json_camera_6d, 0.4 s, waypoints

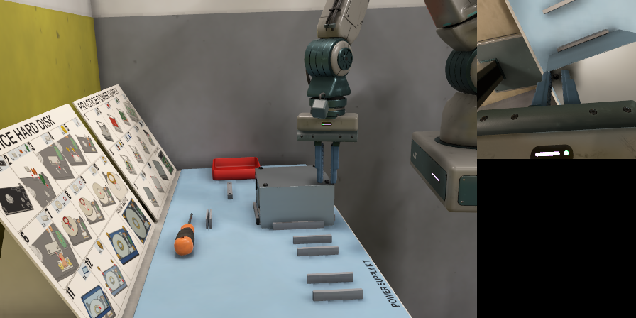R 171 33 924, 3 97 24, -97 -3 24, 15. Base. Camera 369, -3 -97 -24
{"arm": {"position": [0.171, 0.033, 0.924], "rotation": [-0.243, 0.240, -0.940, -0.970, -0.029, 0.243], "gripper": 0.015}, "base": [0.000, 0.000, 0.000]}

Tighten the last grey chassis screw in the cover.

{"arm": {"position": [0.172, 0.033, 0.924], "rotation": [0.653, 0.161, -0.741, -0.757, 0.177, -0.629], "gripper": 0.015}, "base": [0.000, 0.000, 0.000]}
